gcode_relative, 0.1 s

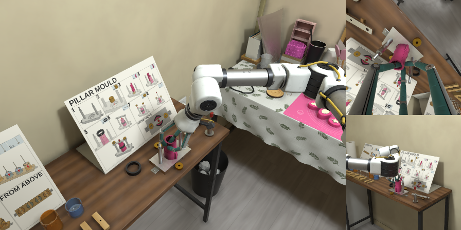R 582 -353 94, 43 0 -90, 5 100 2, 5, tips 0 -8 200, 8 5 200, -9 5 201. Base. Camera 279 223 798, 34 -68 -65, -90 -45 0

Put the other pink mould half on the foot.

G91 G1 X0.0 Y0.0 Z0.0 A0.0 B0.0 C0.0 S14.7
